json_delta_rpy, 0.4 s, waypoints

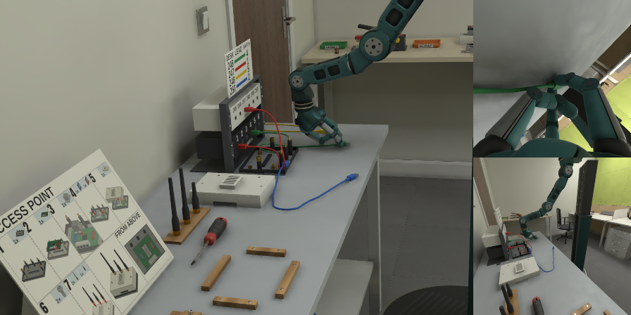R 400 74 809, -55 -39 -74, -61 -43 67, 23, tips 0 30 106, 12 7 150, -13 8 151. Base. Camera -857 1804 1556, 66 -67 -34, -73 -68 -8

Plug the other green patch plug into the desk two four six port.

{"arm": {"position": {"x": 3.6, "y": 8.3, "z": 89.6}, "rotation": {"roll": -0.2, "pitch": -0.2, "yaw": 24.9}, "grip": 0.05, "thumb": {"thumb_x": 0.0, "thumb_y": -0.1, "thumb_z": 0.1}, "index": {"index_x": -15.9, "index_y": -9.0, "index_z": -9.9}, "middle": {"middle_x": 14.1, "middle_y": -8.1, "middle_z": -8.1}}}
